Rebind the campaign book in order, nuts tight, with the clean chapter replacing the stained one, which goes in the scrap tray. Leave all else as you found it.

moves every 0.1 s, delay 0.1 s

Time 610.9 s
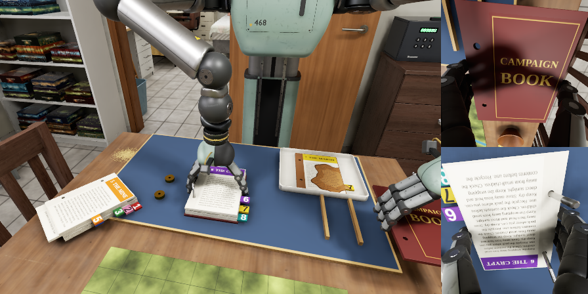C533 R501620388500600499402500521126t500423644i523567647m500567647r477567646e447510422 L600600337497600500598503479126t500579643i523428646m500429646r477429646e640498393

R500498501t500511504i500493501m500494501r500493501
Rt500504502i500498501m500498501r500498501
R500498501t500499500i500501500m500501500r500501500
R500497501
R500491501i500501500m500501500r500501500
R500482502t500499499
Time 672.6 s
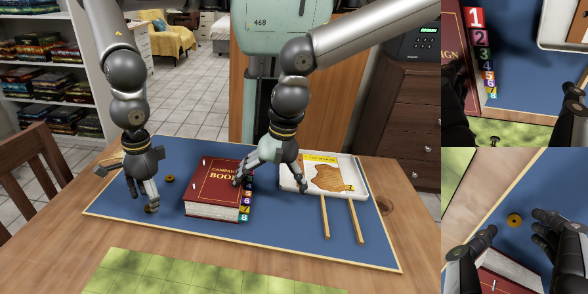C533 R459616373500600500445500584053t500464645i523534646m500534646r477534646e432508433 L534612379491600501597509479126t500585639i523417641m500417641r477417641e606506387

hold
R501500500t500501500i500499500m500499500r500499500
R501505500t500505500i500496500m500496500r500496500 L502502501499500497500r500501501
R500511501t500508500i500492500m500492500r500492500 L503505501499500495500
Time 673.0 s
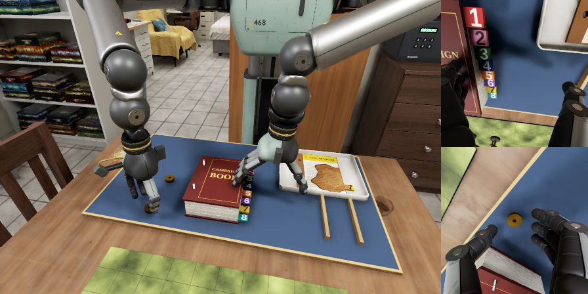C533 R459616373500600500446500584053t500464645i523534646m500534646r477534646e432508433 L534612379491600501597509479126t500585639i523417641m500417641r477417641e606506387

R500515501t500511500i500490500m500490500r500490500 L503507502499499493500i500502502m500503501r500502501
R500516501t500512500i500489500m500489500r500489500 L503510502499499493500m500504502
R500510500 L503510502499500493500r500504502
Rt500508498i500497499m500497499r500496499 L503510502i500506503m500506503r500505503
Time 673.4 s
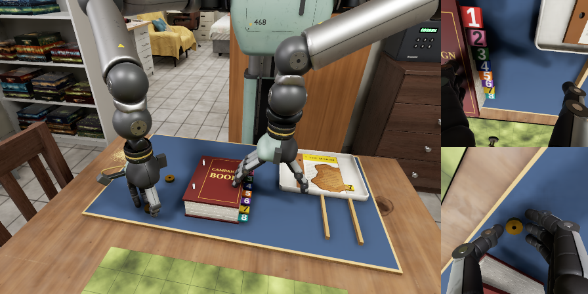C533 R459622373500600500446500584030t500475645i523523646m500523646r477523646e434512432 L535612379494600500598506480126t500585639i523414640m500414639r477414639e603506387

Rt500501500i500500501m500500501r500499500 Li500507504m500507504r500506504
Rt500503500i500498500m500497500r500497500 Li500508504m500508504r500507504
Rt500499501i500496501r500496501 Li500509504m500509504r500508504
Rt500506498i500497499r500498499 Li500509505m500509505r500509504
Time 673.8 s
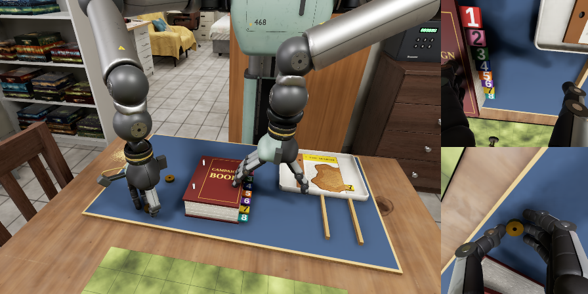C533 R459623373500600500446500584024t500479645i523520647m500521647r477520646e434512432 L535612379494600500598506479126t500585639i523414640m500414640r477414640e604506387

Rt500520492i500491497m500491497r500492497 Li500509505m500509505
Rt500531484i500486494m500484494r500486494 Li500509505m500509505r500509504
Rt500526486m500483493 Li500510505m500510505
Rt500520490m500477492
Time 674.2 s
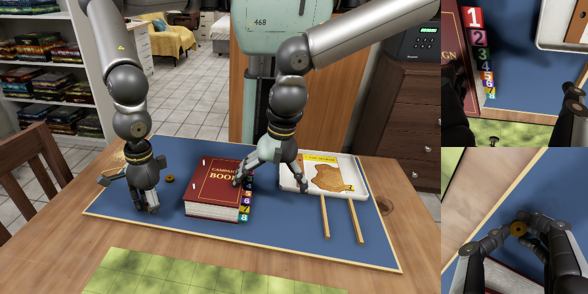C533 R459623373500600500446500584019t500488641i523509643m500525647r477509643e434512432 L534612379493600500598506479126t500585639i523415641m500415641r477416640e604506387

R501495501t500512496i500498501m500478494r500499501 Lr500509505
R501487501t500507498i500502502m500479494r500502502 Li500510505m500510505
R503476501t500504499i500504502m500480494r500504502
R507466502t500503500i500504502m500481495r500504502e499479502 Li500510505m500510505
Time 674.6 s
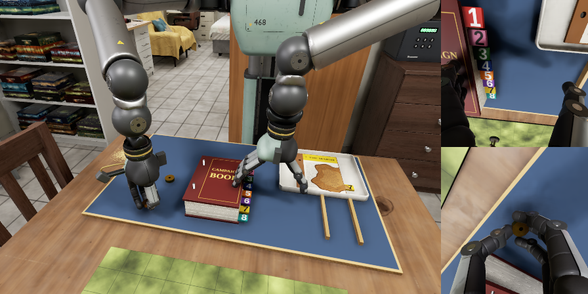C533 R459619374500600500446500584020t500489642i523506643m500527648r477507643e433511433 L534612379493600500598507479126t500585639i523416641m500416641r477416641e604506387

R516460503t500500501i500505502m500484496r500505502 Lr500509504
R525461505t500499501i500505502m500487497r500505502 Li500510504
R536473509t500499500i500505502m500489498r500505502
R545487511m500491498 Lm500510504
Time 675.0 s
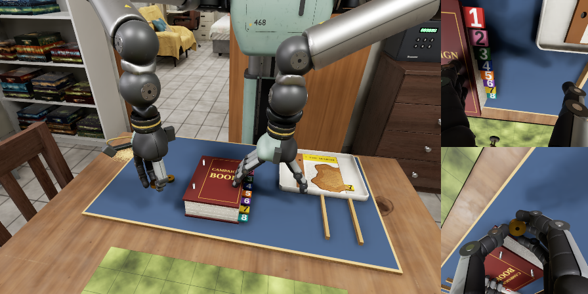C533 R468603375500600499446501584022t500484645i523512645m500523647r477512645e432502434 L534612379493600500598507479126t500585639i523417641m500417641r477417641e604506387

R547496511t500501499i500503501m500493498r500503501
R545499510
R533501508t500502500i500502501m500495499r500502501
R521502505
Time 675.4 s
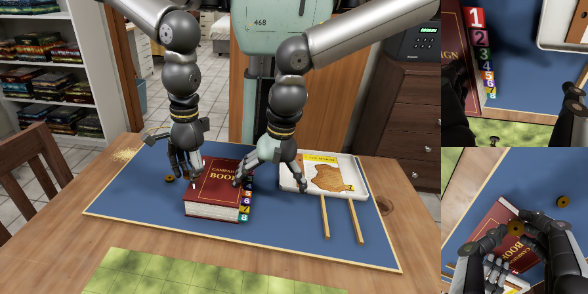C533 R487601380500600500445500584022t500481645i523515646m500521647r477515646e438501429 L534612379493600500598507479126t500585639i523417641m500417641r477417641e604506387

R510501503t500503499i500501500m500494498r500501500
R504500501t500503499m500495499
hold
Rt500502499
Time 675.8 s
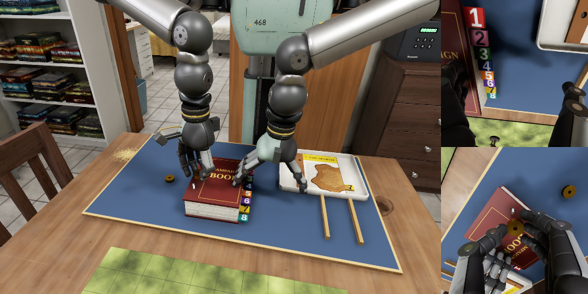C533 R491602381500600500446500584023t500481645i523516646m500521647r477516646e441502427 L534612379493600500598507479126t500585639i523417641m500417641r477417641e604506387

Ri500501500r500501500 Li500509505
Rm500496499
R499500500t500503499m500495498 Lm500509505
Rt500505499i500499500m500494498r500499500
Rt500507498i500498500m500493498r500498500
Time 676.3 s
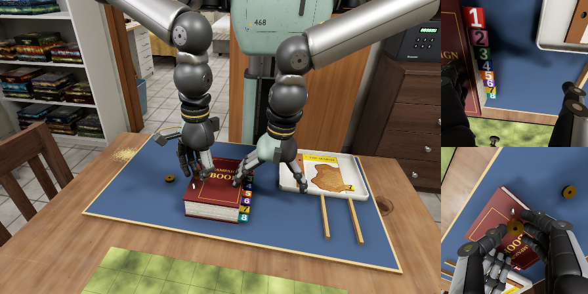C533 R491602381500600500446500584023t500480645i523517646m500521647r477517646e440502427 L534612379493600500598507479126t500585639i523417641m500417641r477417641e604506387

R500500500i500497499r500497499
Rt500506498i500499499m500494498r500499499 Li500510504
Rt500504499
R499500499t500502499i500502500m500495498r500502500
